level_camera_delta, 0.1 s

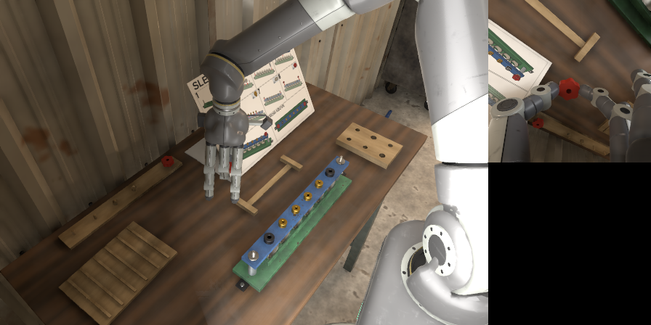R -32 696 666, -1 100 -2, -9 -2 -100, 29, tips 0 -28 175, 30 100 175, 0 24 177, -30 96 176. Base. Camera 816, 1 72 70, 100 -2 0

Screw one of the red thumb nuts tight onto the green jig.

R553492507499498498486t500511496i500500500m500483494r500499500 B500500500
